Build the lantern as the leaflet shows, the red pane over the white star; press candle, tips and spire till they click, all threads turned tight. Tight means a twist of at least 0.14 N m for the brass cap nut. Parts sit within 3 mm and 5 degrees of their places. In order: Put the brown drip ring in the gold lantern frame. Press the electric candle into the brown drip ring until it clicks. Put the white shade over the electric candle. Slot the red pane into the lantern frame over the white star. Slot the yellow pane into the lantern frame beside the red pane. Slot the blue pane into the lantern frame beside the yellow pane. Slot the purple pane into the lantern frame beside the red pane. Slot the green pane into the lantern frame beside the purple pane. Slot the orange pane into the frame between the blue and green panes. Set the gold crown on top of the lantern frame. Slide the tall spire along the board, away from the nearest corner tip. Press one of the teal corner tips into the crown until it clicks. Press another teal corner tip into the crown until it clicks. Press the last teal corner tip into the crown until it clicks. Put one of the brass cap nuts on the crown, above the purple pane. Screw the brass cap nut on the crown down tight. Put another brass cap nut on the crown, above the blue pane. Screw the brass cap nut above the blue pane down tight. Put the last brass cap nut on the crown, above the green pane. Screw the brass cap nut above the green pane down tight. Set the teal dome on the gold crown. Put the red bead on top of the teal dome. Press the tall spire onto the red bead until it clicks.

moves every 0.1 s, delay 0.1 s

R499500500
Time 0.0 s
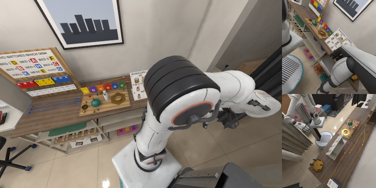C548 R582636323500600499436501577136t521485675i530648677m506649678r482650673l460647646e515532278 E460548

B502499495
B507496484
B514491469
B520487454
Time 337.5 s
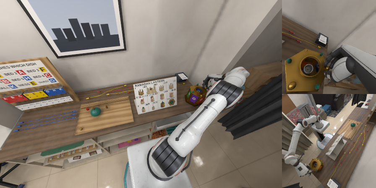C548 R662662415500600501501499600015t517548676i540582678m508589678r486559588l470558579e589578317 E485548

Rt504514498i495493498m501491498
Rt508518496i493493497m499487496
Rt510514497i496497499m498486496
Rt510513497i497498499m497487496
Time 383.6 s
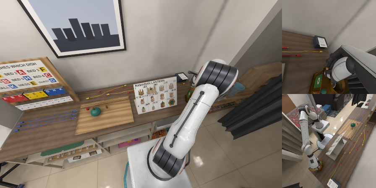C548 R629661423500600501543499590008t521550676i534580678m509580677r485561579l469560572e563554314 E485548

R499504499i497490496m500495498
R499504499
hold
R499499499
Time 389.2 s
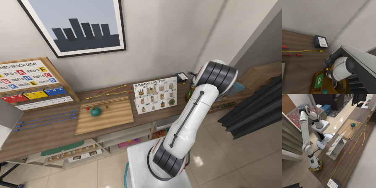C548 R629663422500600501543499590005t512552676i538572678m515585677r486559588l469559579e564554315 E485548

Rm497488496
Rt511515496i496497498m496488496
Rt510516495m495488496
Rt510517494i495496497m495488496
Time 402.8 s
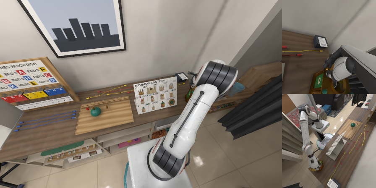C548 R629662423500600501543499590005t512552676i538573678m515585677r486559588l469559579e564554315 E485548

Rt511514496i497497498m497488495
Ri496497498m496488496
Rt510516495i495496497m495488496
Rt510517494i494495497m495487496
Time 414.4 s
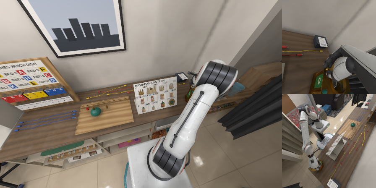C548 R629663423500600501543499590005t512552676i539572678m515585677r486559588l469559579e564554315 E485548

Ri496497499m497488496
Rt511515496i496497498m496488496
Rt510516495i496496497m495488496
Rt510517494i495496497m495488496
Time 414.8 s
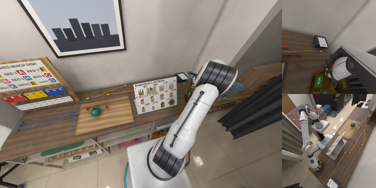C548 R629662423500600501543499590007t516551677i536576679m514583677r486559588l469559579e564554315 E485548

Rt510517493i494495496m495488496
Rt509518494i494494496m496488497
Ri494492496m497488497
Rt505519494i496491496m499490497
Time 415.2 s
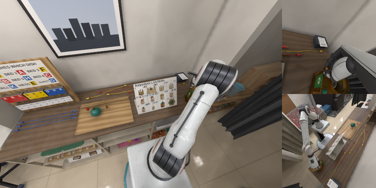C548 R629662422500600501543499590008t525550677i531583679m507576677r486559588l469559579e564554315 E485548

Rt502501500i498500500m498499501
Rt501498499i501502499m496502501
Rt502497500i502503500m495503501
Rt499497499i504501499m497505500
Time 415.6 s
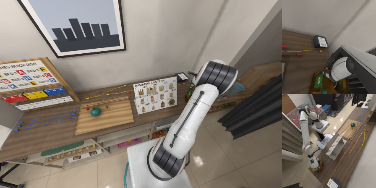C548 R629662422500600501543499590010t528549676i529586678m503575677r486559588l469559579e564554315 E485548

Rt492497500i508497500m503508500
Rt485499500i510491500m508511500
Rt484502500i507488500m511510500
Rt491505500i502490500m508504500
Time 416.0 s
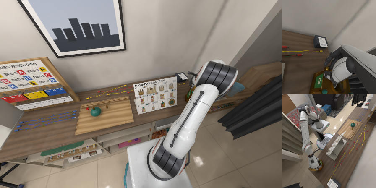C548 R629663423500600501543499590016t517546676i540581679m508586677r486559588l469559579e564554315 E485548

Rt500510499i497492499m504495499
Rt506516497i494492497m501489497
Rt508517496i493492497m499489497
Rt511514497i496497499m497488496
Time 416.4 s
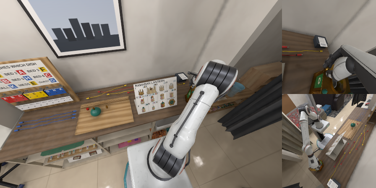C548 R629663423500600501543499590005t512552676i538573678m515585677r486559588l469559579e564554315 E485548

Rt511514496i496497498
Rt511515496m496488496
Rt511516495i495496497m496488496
Rt510517494i494495496m495488496
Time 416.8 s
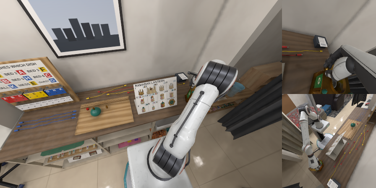C548 R629662423500600501543499590007t516551677i536577679m513583677r486559588l469559579e564554315 E485548

Rt510518493i494494496m495487496
Ri494493496m497488497
Rt506519494m498489497
Ri497491496m499490497
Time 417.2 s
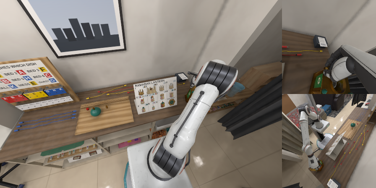C548 R629662422500600501543499590008t525551676i530584679m507576677r486559588l469559579e564554315 E485548

Rt502499500i500501500m497500501
Rt502496500i502504500m495503501
Rt501496500i503503500m496504501
Rt495497499i506499499m500507500
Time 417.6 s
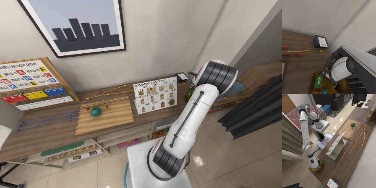C548 R629662423500600501543499590011t528548677i530587678m502576677r486559588l469559579e564554315 E485548

Rt488498500i509492500m506510500
Rt484501500i509488500m510511500
Rt488503500i504489500m510507500
Rt496508499i499492499m506499499
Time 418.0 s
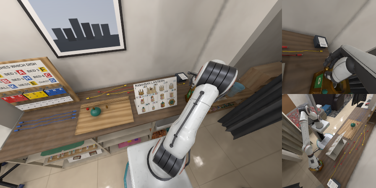C548 R629663423500600501543499590015t514547676i541578679m510588677r486559588l469559579e564554315 E485548

Rt504514498i495492498m502491498
Rt507518496i493492497m499488497
Rt511514497i495496499m498488496
Ri496497499m497488496
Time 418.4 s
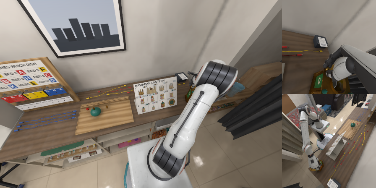C548 R629662423500600501543499590005t512552676i537573678m515584677r486559588l469559579e564554315 E485548

Rt511515496i496497498m496488496
Rt511516495i496496497m495488496
Ri495496496m495488496
Rt510517494i494495496m496488496
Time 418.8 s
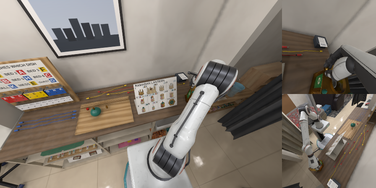C548 R629662423500600501543499590008t518551677i536578679m511582677r486559588l469559579e564554315 E485548

Rt509518493i494494496m497488496
Ri495492496m498488497
Rt505519494i496491497
Rt502500500i499501500m497499501
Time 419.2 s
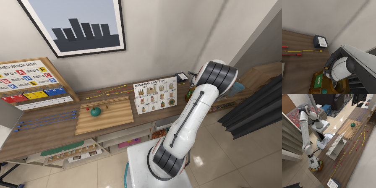C548 R629662422500600501543499590007t526551676i530584678m507575676r486559588l469559579e564554315 E485548

Rt502497500i501503500m495502501
Rt501496500i502503499m495503501
Rt497497499i505500499m498506500
Rt490497500i508495500m504509500
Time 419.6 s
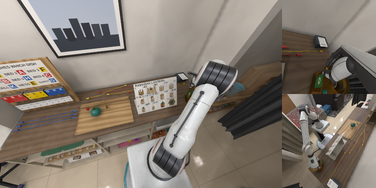C548 R629663423500600501543499590013t529548676i530587678m502576677r486559588l469559579e564554315 E485548

Rt485500500i510490500m509511500
Rt486502500i506489500m510509500
Rt493506499i501491499m507502499
Rt501512498i496492498m503494498
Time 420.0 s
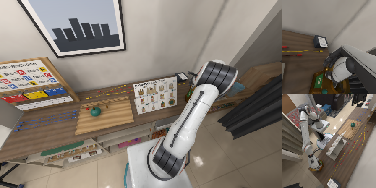C548 R629663423500600501543499590013t512548676i541577678m512588677r486559588l469559579e564554315 E485548

Rt507517497i493491498m500488498
Rt511515497i495496499m498487497
hold
Rt510514496i497497498
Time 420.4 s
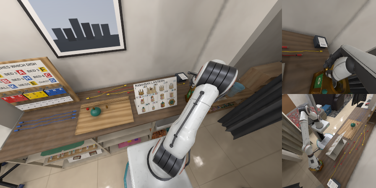C548 R629662423500600501543499590005t514552676i537574678m514583677r486559588l469559579e564554315 E485548

Rt510515495i496496497m496489496
Rt510516495i495496497m495489496
Ri494495497m495488497
Rt508518494i494494496m496488497
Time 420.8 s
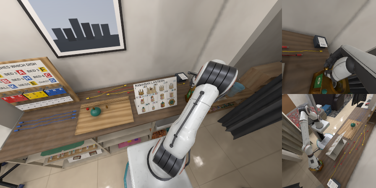C548 R629662423500600501543499590008t520551677i535579679m510581677r486559588l469559579e564554315 E485548

Rt507518494i494493496m497489497
Rt506519494i495492496m499490497
Rt504501500i498501500m498498501
Rt503498500i501502500m496501501
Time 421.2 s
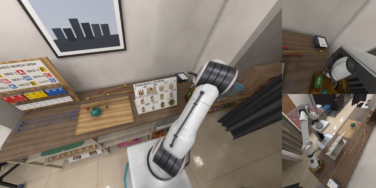C548 R629662423500600501543499590007t526551677i528584678m507574677r486559588l469559579e564554315 E485548

Rt503496499i502504499m495503500
Rt500497499i503502499m497504500
Rt493497499i507498500m502507500
Rt486499500i510492500m507510500
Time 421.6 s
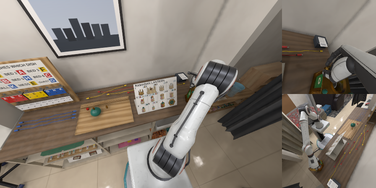C548 R629663422500600501543499590014t528547676i532587678m502577677r486559588l469559579e564554315 E485548

Rt484501500i508488500m510510500
Rt490504500i503490500m509506500
Rt498509499i498492499m505498499
Rt505515498i494492498m501490498
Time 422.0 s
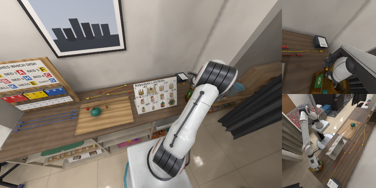C548 R629663423500600501543499590011t511549676i541575678m513588677r486559588l469559579e564554315 E485548

Rt508518496i493492497m499488497
Rt511514497i496496499m498488496
Ri496497499
Rt511514496i496497498m496489496
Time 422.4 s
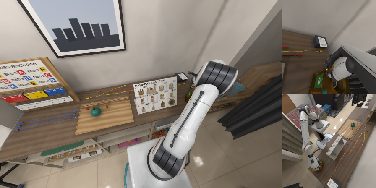C548 R629662423500600501543499590005t514552677i537574678m515583677r486559588l469559579e564554315 E485548

Rt511515495i495496497m495489496
Rt511516494i495496496m495488496
Rt510517494i494495496m496488497
Rt509518494i494494496m496488497
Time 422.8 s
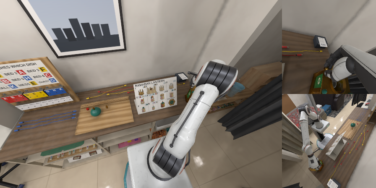C548 R629662423500600501543499590008t520550677i534580678m510581677r486559588l469559579e564554315 E485548

Rm497488497
Rt505519494i497491497
Rt504500500i500502500m497499501
Rt504497500i502504500m495502501
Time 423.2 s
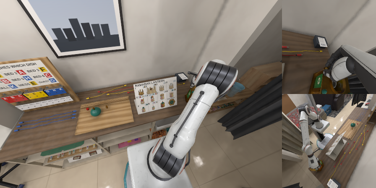C548 R629662423500600501543499590007t526551677i529584678m506574677r486559588l469559579e564554315 E485548

Rt503496499
Rt497496500i505500500m499506500
Rt489497500i508494500m505509500
Rt484500500i510489500m510511500
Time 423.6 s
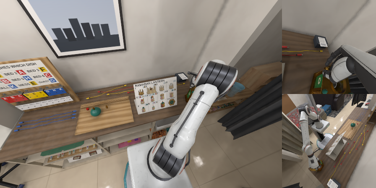C548 R629663422500600501543499590015t526547676i534586678m502579677r486559588l469559579e564554315 E485548

Rt486502500i506489500m510508500
Rt494507499i501491499m506501499
Rt503513498i495492498m502493498
Rt508518496i493492497m500488496
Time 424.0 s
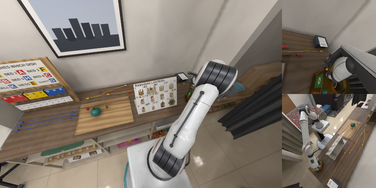C548 R629663423500600501543499590008t511551676i541573678m513587677r486559588l469559579e564554315 E485548

Rt511514497i495496499m499488496
Rt510514497i496497499
Rt511514496i496497498m496489496
Ri495497497m495489496
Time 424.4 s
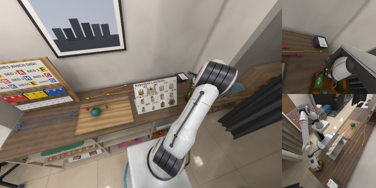C548 R629662423500600501543499590005t514552676i537574678m515583677r486559588l469559579e564554315 E485548

Rt511515495i495497497m495488497
Rt512516495i495496497m495487497
Rt512517494i495496497m496487497
Rt511518494i495495497m497487496
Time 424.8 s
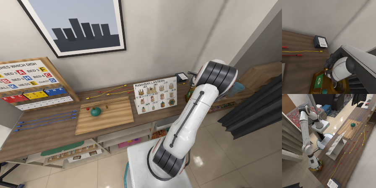C548 R629662423500600501543499590007t518551676i533578678m509580678r486559588l469559579e564554315 E485548

Ri495495497m498488496
Rt504514496i497493497m499493498
Rt505507498i499498499m498497499
Rt507498499i502505500m496501500
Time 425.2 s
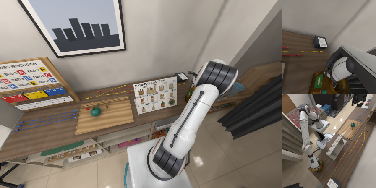C548 R629661423500600501543499590004t521552676i528581677m506574677r486559588l469559579e564554315 E485548

Rt508495500i503507501m496502500
Rt504495501i503505501m497504501
Rt497496500i504500500m500505500
Rt494498500i505497500m503506500
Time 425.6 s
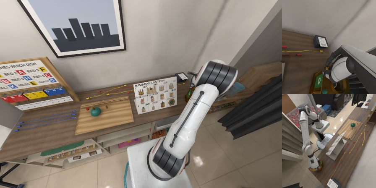C548 R629663422500600501543499590014t528547676i532587678m501577677r486559588l469559579e564554315 E485548

Rt493499500i505496500m504506500
Rt501500500i499501500m499500500
Rt500499501i497504500m503505501r500498504l500499502
Rt499498501i498505500m505506501r500497505
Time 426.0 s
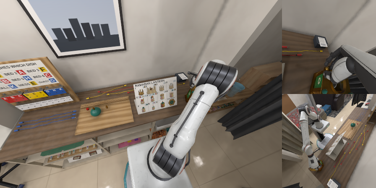C548 R629663423500600501543499590016t523546676i535585678m503582677r486559588l469558580e564554315 E485548

Rt498499500i500502500r500498505l501497505
Rt499498500i500503500m502504500
R499498498i500502500l501499501
Rl501500500
